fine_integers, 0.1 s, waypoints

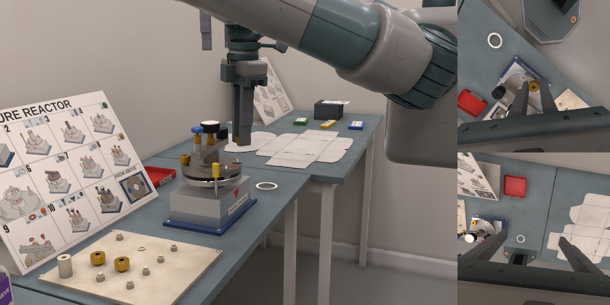R 591 -110 368, 0 0 -100, 0 -100 0, 128. L 416 152 182, 3 1 -100, -75 66 -2, 24. Base. Camera 42 1028 414, 40 -88 -27, -91 -41 -2
59096,-11019,36786,-31412,-1,32,12800,41591,15159,18228,-12806,28302,-21,2429,0,0,0

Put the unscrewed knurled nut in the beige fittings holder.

59154,-10838,36787,-31424,-3,12,12800,41836,21862,18228,-7768,30199,109,29,-2,21,4
